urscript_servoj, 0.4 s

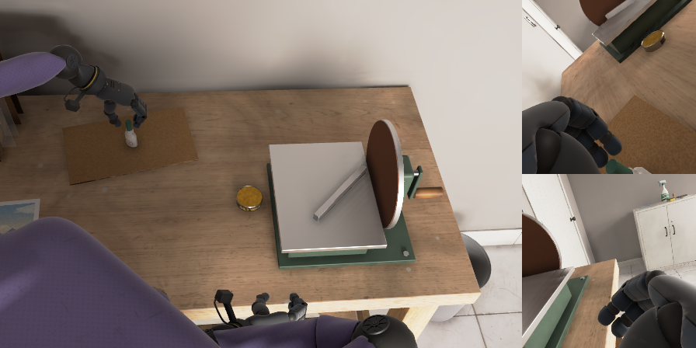R joints 95 13 -128 132 -158 113 27, 425 -87 85, 71 42 -57, 51 -86 0, 37, tips 17 14 106, 26 66 107, 7 66 107. L joints 99 69 -110 74 129 -46 -54, 544 462 84, 3 -3 -100, -75 66 -5, 26, tips 17 -19 106, 26 -61 106, 7 -61 106. Torso joints 360. Camera -9 -339 1104, 50 36 -79, 64 -76 5
servoj([1.6651, 0.2206, -2.2270, 2.3008, -2.7508, 1.9649, 0.4718]) # right
rq_move(141) # right
set_thumb([0.017, 0.014, 0.106]) # right
set_index([0.026, 0.066, 0.107]) # right
set_middle([0.007, 0.066, 0.107]) # right
servoj([1.7321, 1.2032, -1.9235, 1.2966, 2.2434, -0.8045, -0.9498]) # left
rq_move(174) # left
set_thumb([0.017, -0.019, 0.106]) # left
set_index([0.026, -0.061, 0.106]) # left
set_middle([0.007, -0.061, 0.106]) # left
set_torso([0.360])

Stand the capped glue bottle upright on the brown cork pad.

servoj([1.8349, 1.2766, -1.8689, 1.2918, 2.1926, -0.9751, -0.9216]) # left
rq_move(175) # left
set_index([0.026, -0.061, 0.107]) # left
set_middle([0.007, -0.061, 0.107]) # left
